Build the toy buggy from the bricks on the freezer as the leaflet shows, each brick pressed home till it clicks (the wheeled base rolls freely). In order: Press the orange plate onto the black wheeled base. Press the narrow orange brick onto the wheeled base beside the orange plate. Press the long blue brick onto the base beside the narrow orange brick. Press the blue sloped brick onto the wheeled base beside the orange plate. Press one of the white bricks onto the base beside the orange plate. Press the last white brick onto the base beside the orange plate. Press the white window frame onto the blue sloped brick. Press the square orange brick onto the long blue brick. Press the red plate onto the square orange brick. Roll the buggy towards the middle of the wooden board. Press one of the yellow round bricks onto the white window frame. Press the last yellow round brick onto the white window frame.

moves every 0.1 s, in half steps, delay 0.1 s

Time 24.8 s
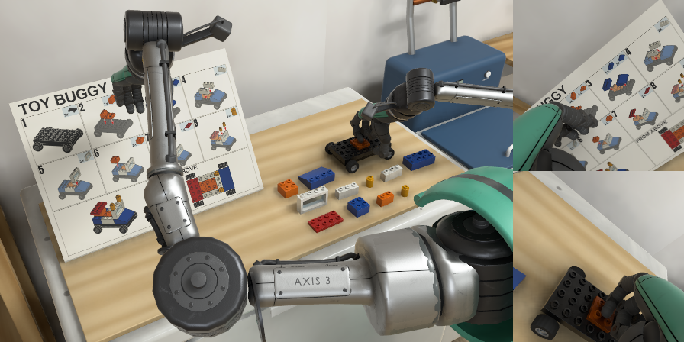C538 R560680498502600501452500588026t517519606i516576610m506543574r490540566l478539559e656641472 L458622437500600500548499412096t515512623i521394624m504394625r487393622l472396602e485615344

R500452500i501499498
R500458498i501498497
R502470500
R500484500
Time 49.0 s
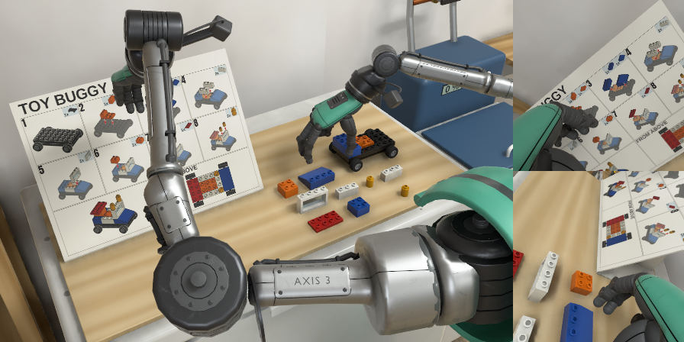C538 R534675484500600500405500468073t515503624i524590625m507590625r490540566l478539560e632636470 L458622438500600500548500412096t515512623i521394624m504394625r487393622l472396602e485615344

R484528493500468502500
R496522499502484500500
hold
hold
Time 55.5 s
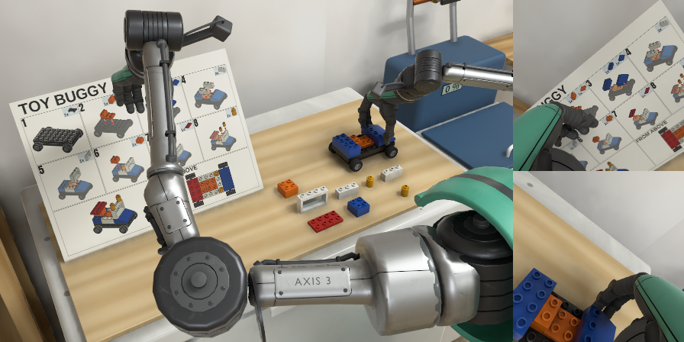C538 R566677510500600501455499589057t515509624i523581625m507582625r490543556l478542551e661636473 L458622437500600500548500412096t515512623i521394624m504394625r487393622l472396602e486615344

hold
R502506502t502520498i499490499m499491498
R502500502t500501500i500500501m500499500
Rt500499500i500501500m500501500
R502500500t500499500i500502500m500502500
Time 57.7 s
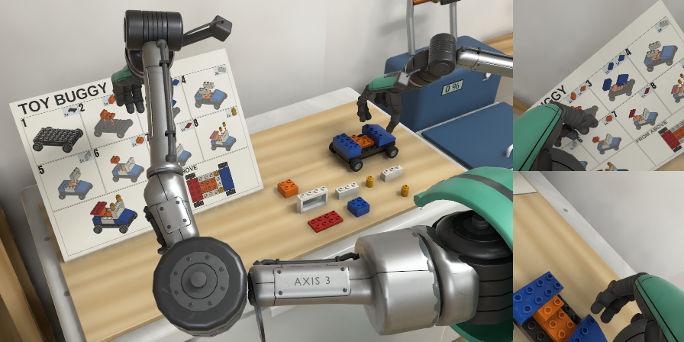C538 R566671510497600500422497563043t515518624i524578626m506575626r490540566l479539559e668634473 L458622437500600500548500412096t515512623i521394624m504394625r487393622l472396602e485615344

R502500500501432506500t500508500i500493500m500494500
R500500500502430508500t500503500i500494500
R500502500502430508500t500503500
R500502502503430505500t501505499i500495499m500496499r500500499
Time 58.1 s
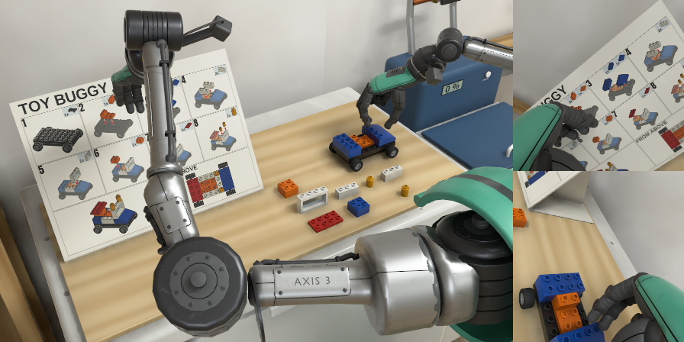C538 R566671510492600498402493517026t515526624i524567626m506567626r490540566l479539559e667635473 L458622437500600500548500412096t515512623i521394624m504394625r487393622l472396602e485615344

R500502500503430505500t500501500i500499500m500499500r500501500
R500500500503432505500
R500502500501442504500i500502500e446490505
R500502500501456504500m500501500
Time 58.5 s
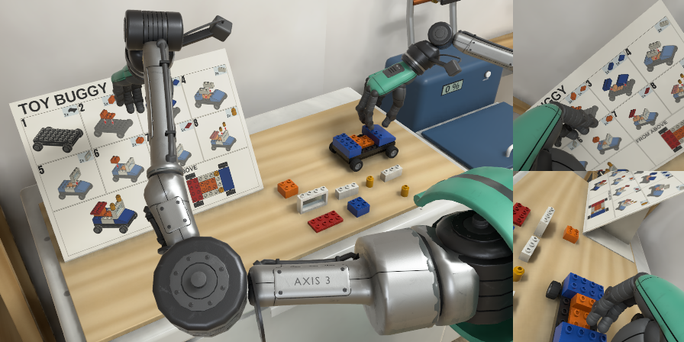C538 R566671510490599494406489468023t515528624i524566626m506566625r490541566l479539559e657635474 L458622438500600500548500412096t515512623i521394624m504394625r487393622l472396602e485615344

R500500500502474502500
Rr500499500
hold
R502500500
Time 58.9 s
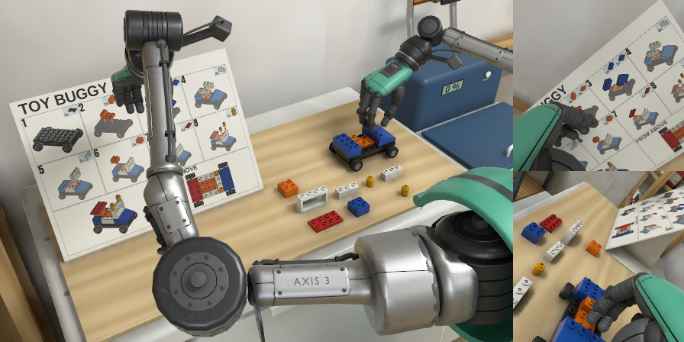C538 R566672509490599493412488453024t515527624i524566625m506566625r490540566l479539559e653634474 L458622437500600500548500412096t515512623i521394624m504394625r487393622l472396602e485615344

hold
hold
R502506500
R502512500498500502500
R502514500
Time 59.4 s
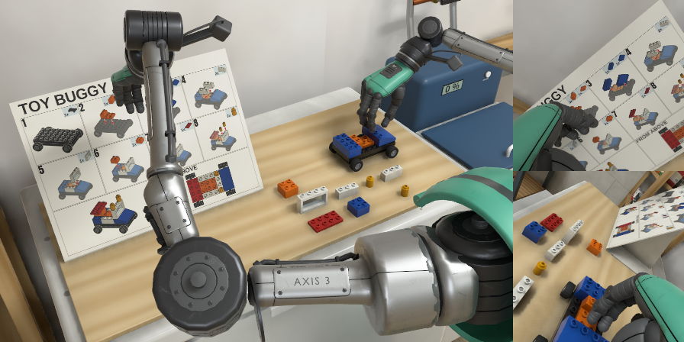C538 R566673509489599493412487453024t515527624i524566625m506566625r490540566l479539559e653635474 L458622437500600500548499412096t515512623i521394624m504394625r487393622l472396602e485615344

R500514500
R500516498
R500520498
R502528500
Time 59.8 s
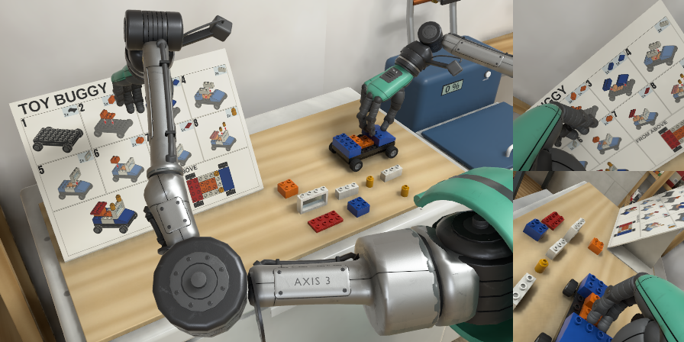C538 R566675509488599493413486453024t515528624i524567626m506567625r490540566l479539559e653636474 L458622437500600500548500412096t515512623i521394624m504394625r487393622l472396602e485615344

R502536502i500499500
R502544502m500498500
R503550503m500499500
R505554503t501503500i500496499m500497499r500500499l500500499
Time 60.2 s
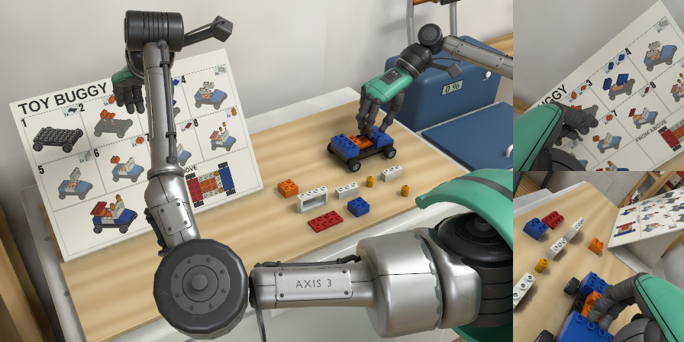C538 R565676509487599494413486453024t515530623i524569626m507569626r490540566l479539559e653637474 L459622437500600500548500412096t515512623i521394624m504394625r487393622l472396602e485615344

R505558503t500504500i499494499m500495499r500500497l500500498
hold
Rl500501498
Rr500501498
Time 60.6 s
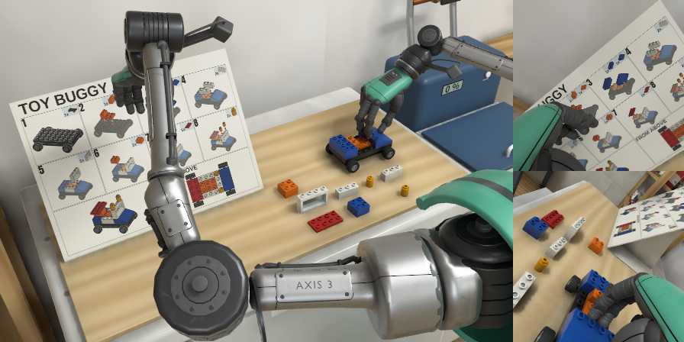C538 R565676509487599494413485453024t515533623i524571626m507571626r490540563l479539557e653637473 L459622436500600500548500412096t515512623i521394624m504394625r487393622l472396602e485615344

Rl500501499
hold
hold
R507544505t500498501i500494499m499495499r500500501
R507532505t500493501i500498499m499498499r500500502l500500502
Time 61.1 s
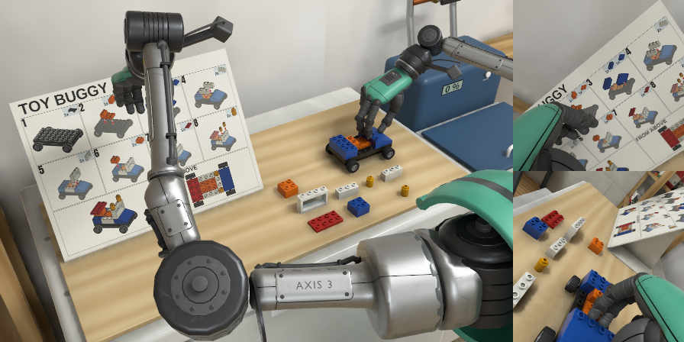C538 R565676509487599494413486453024t515532623i524571626m507571626r490541562l478540556e653637473 L459622436500600500548500412096t515512623i521394624m504394625r487393622l472396602e485615344

R505520503t500490501i500501499m500501499l501499503
R504508501t500489502m500502500r500500502
R502496502t500488502i500502500r500500502l500500501
R502486500500500500500t500490502l500500501
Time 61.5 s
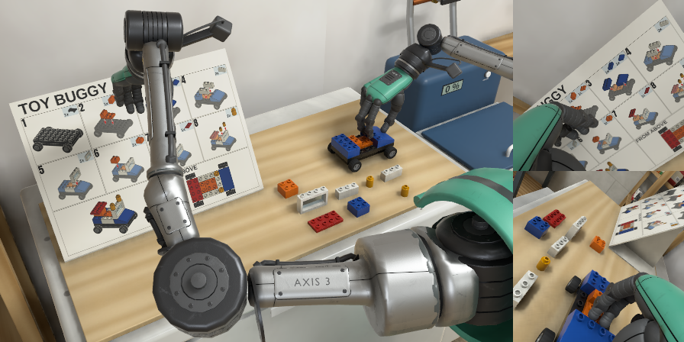C538 R566676509489599493412487453035t515523624i524572625m506572625r490541565l479539559e653637474 L458622438500600500548499412096t515512623i521394624m504394625r487393622l472396602e485615345

R500472500t500496501
R502466498t500501500
R500466498e501480504
R500472500
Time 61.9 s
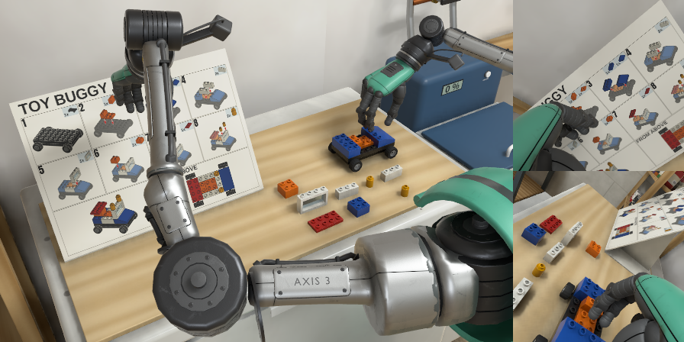C538 R566670509489599493413487453038t515520625i524572625m506572625r490541566l479539560e654634474 L458622437500600500548500412096t515512623i521394624m504394625r487393622l472396602e485615344

R500484502t500502500
R502496500t500501500
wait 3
Rt500497500i499505501m500496498
Rt500487501i497516502m499483487
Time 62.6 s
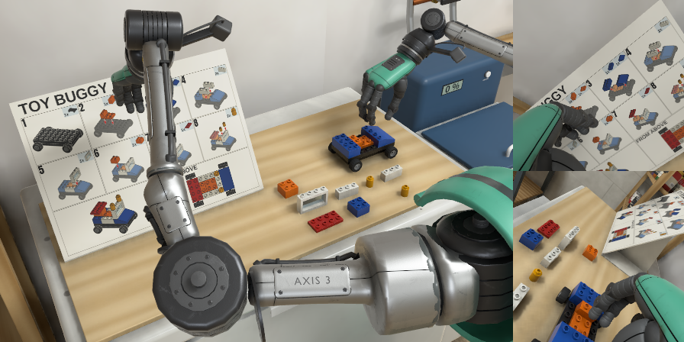C538 R566667509489599493413487453036t515521625i524572625m506572625r490541566l479539560e654633475 L458622437500600500548500412096t515512623i521394624m504394625r487393622l472396602e486615344

Rt500475500i496526500m499473469
Rt500471499i495527498m500476460
Rt500478497i494518496m501487466
Rt500488498
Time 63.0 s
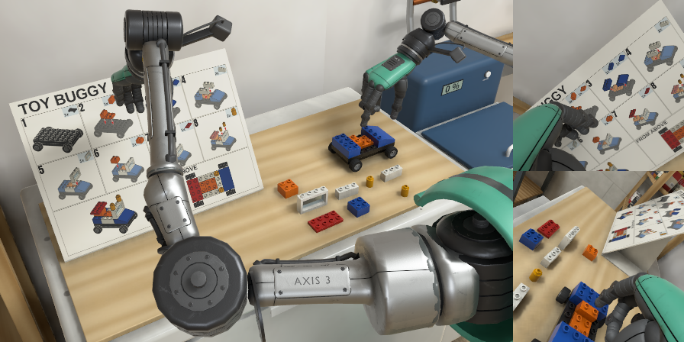C538 R566667509489599493413487453062t515495625i519601625m505544590r490541566l479539560e654633475 L458622437500600500548500412096t515512623i521394624m504394625r487393622l472396602e485615344

Rm500499492
Ri499501500m500501495
hold
Rt500504501i500498501
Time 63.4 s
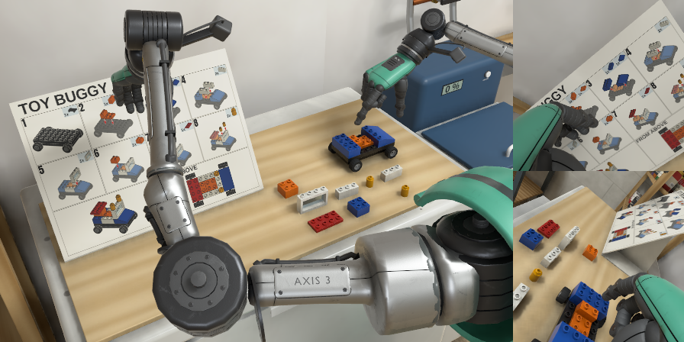C538 R566667509489599493413487453072t515488623i515606623m506543576r490541566l479539560e654633475 L458622437500600500548500412096t515512623i521394624m504394625r487393622l472396602e485615344

R501500494500508500500t500510502i500488502
R503500487500522498500t500515501
R508500478499540496500t500514501i500489501
R508500470499554496500t500510500i500489500
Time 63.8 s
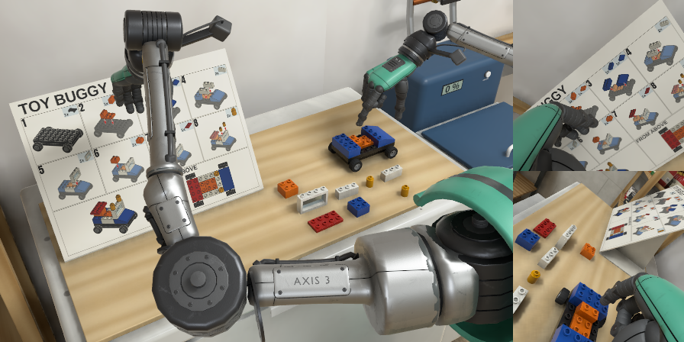C538 R566668508489599494408488463055t515500625i515595626m506544575r490541566l479539560e661634474 L458622438500600500548499412096t515512623i521394624m504394625r487393622l472396602e485615344

R509500463497560495500t500510500i500489500
R510500461497562495500t500511500i500489500
R509500463497564497500t500510500i500489500e554484493
R509502463497564497500t500510500i500489500
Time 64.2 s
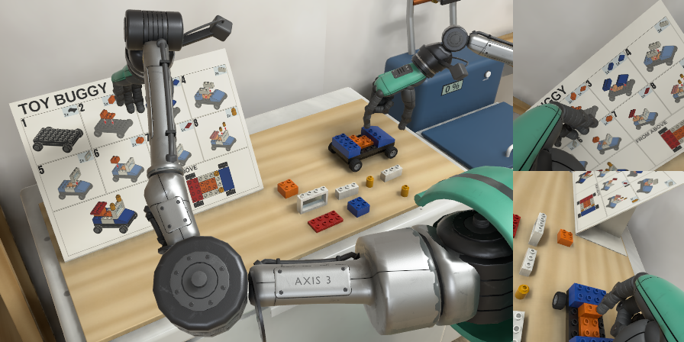C538 R568668501492600498401492506036t515512625i515582626m506544575r490541566l479539560e674633472 L458622437500600500548499412096t515512623i521394624m504394625r487393622l472396602e485615344

R507502464497564495500t500509500i500488500
R507502464497566495500t500509500i500494500
R507506466497566495500t500508500i500494500
R509514465497564495500t500504500i499496500
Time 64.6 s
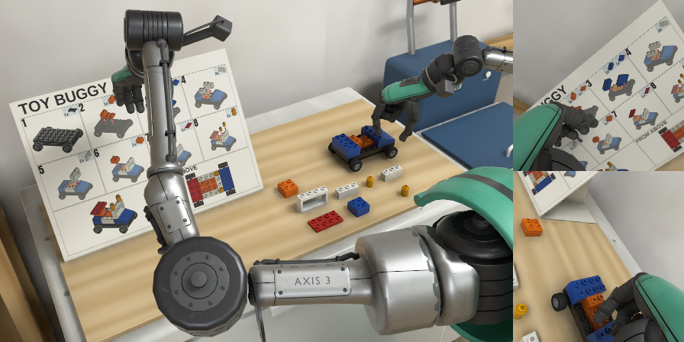C538 R570668493495600500414496552019t515523625i516570626m506544574r490541566l479539560e677632472 L458622437500600500548499412096t515512623i521394624m504394625r487393622l472396602e485615344

R507530468497560495500t500504499i500494499
R506546472497554495500t501513496i502485496m500500497r500500498l500500498
R504546479497540497500t500501500i500499500m500500499r500500501l500500499
R501538487500524498500i499503501m500500501l501500500
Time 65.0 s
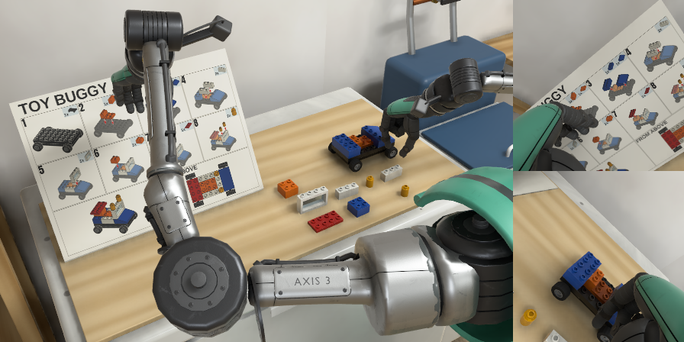C538 R572676487499600500442499582005t516532623i517560624m506544573r490541565l479539559e671637472 L458622437500600500548499412096t515512623i521394624m504394625r487393622l472396602e485615344

R501522494500512498500m500500502l500500501
R502510498
hold
hold
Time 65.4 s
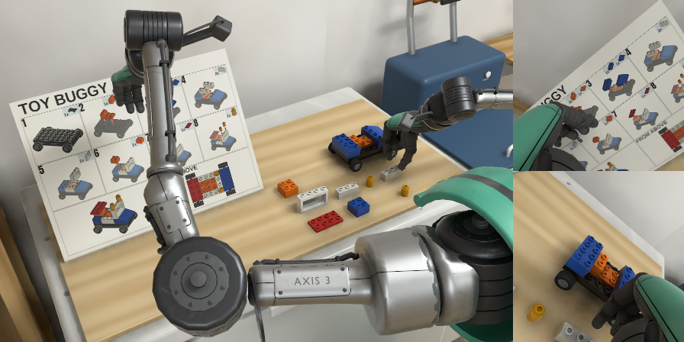C538 R572680486500600500449500586012t515527625i515566626m506544575r490541566l479539560e670639471 L458622438500600500548500412096t515512623i521394624m504394625r487393622l472396602e485615344

R500502500
R502510500
R504520499e506500499
R504522499
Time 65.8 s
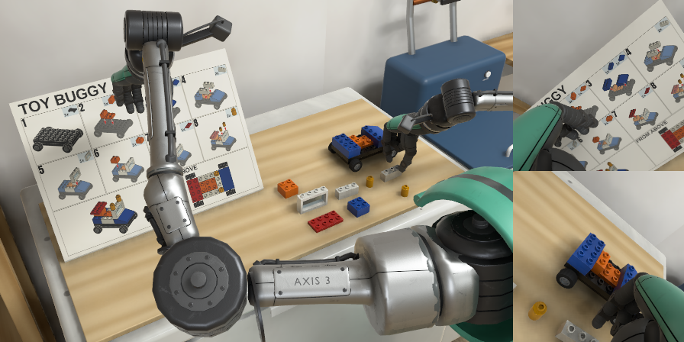C538 R572682486500600500449500586012t515527625i515566626m506544575r490541567l478539560e671639471 L458622437500600500548499412096t515512623i521394624m504394625r487393622l472396602e485615344

R502518500
R500512500
R500504500
hold
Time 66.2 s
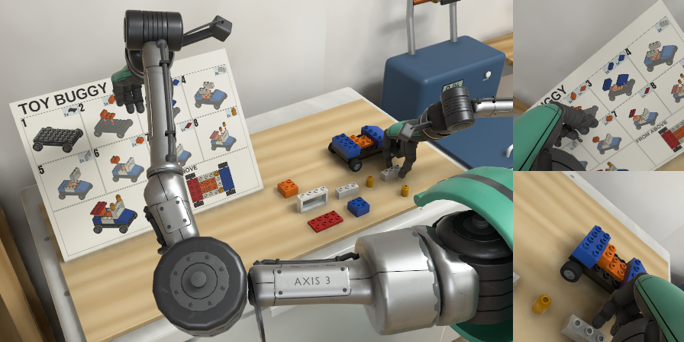C538 R573685486500600500449500586012t515527625i515566626m506544575r490541567l478539560e671640471 L458622437500600500548499412096t515512623i521394624m504394625r487393622l472396602e485615344

hold
Rt500505500i500496500
Rt500507500i500494500
hold
Rt500506500i501494500
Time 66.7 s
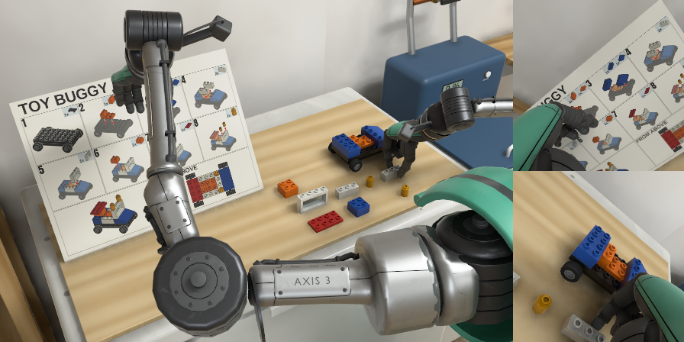C538 R573685486500600500449500586005t515533625i515561626m506544574r490541567l478539560e671640471 L458622437500600500548499412096t515512623i521394624m504394625r487393622l472396602e485615344

Rt500502499i501497499
Rt501511496i502488496m500500498r500500498l500500499
Rt502520492i503480492m500500497r500500497l501500497
Rt503526489i504475489
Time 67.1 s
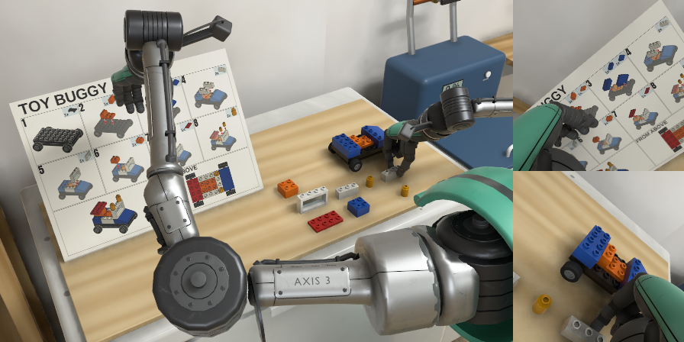C538 R573685486500600500449500586003t515534624i516559625m506544573r491541565l479539559e671640471 L458622437500600500548499412096t515512623i521394624m504394625r487393622l472396602e485615344

R500498500m500500497r499500497
R500484500m500500497r499500497l501500497
R500464500m500500497
R500442500t503523491m500500497r500500497
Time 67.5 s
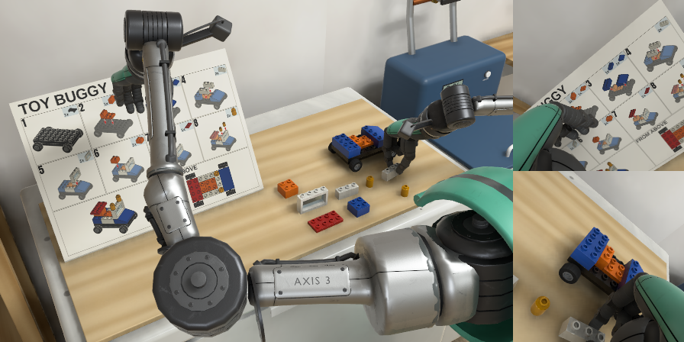C538 R573681486500600500449500586001t515536624i518560626m506544569r490540561l479539555e671639471 L458622438500600500548499412096t515512623i521394624m504394625r487393622l472396602e485615344

R497428505t504523491i502474488m500500497r500501497l500500498
R485426524500500498500
R467438548500502498500m500500497r500501497l500501498e458470515
R450466572500504498500e446476514
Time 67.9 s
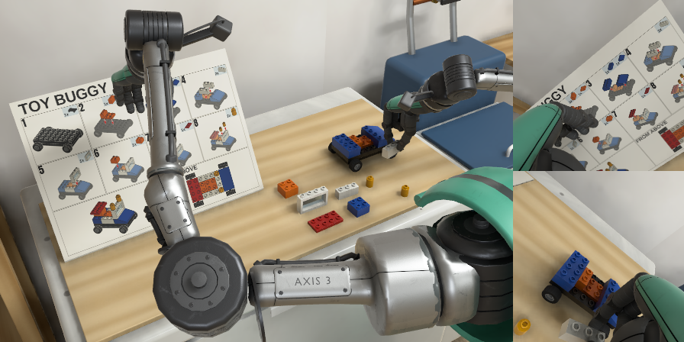C538 R569667491500600500450500586001t514535624i518559626m506544566r490541559l479539553e666633474 L459622437500600500548500412096t515512623i521394624m504394625r487393622l472396602e485615344

R441492586500504498500t505524490m500500497r500501498
R443506586500506498500t506524490m500501498l500501499
R450510574
R467520548502502500500m500501499r500501499l500501499
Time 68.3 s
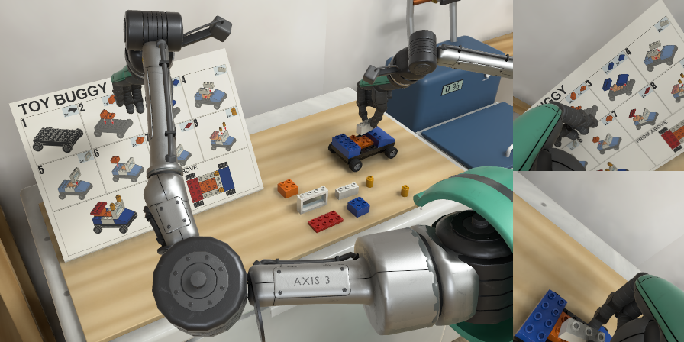C538 R559666506502600499452502588002t515535624i518559626m506544563r490542557l479541552e655632475 L458623438500600500548499412096t515512623i521394624m504394625r487393622l472396602e485615344

R485524524
R495518507502502502500
hold
R502502500
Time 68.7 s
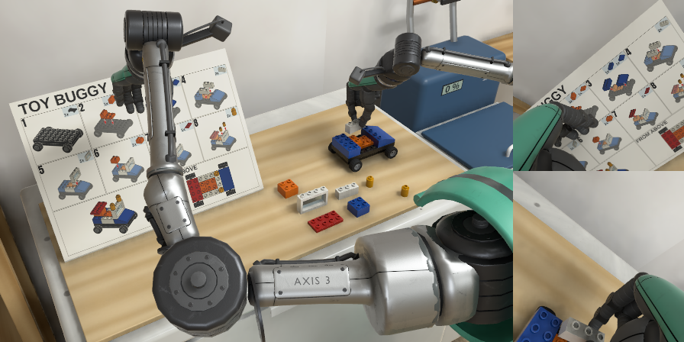C538 R556670511502600499453501588002t515535624i518559626m506545563r490543556l478541551e650633474 L458622437500600500548500412096t515512623i521394624m504394625r487393622l472396602e485615344

hold
Rt506524490
hold
R500500498504504499500
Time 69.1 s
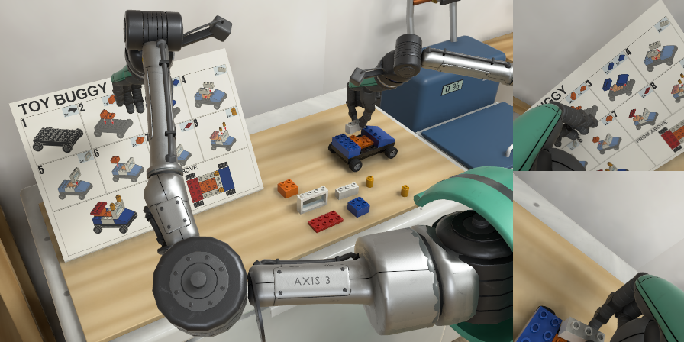C538 R556670511502600500453501588002t516535624i518559626m506545563r490543556l478541551e650633474 L458622437500600500548499412096t515512623i521394624m504394625r487393622l472396602e485615344

R500502498513514495500
R500502498517520494500
R500500500513516495500
R498502498508510498500
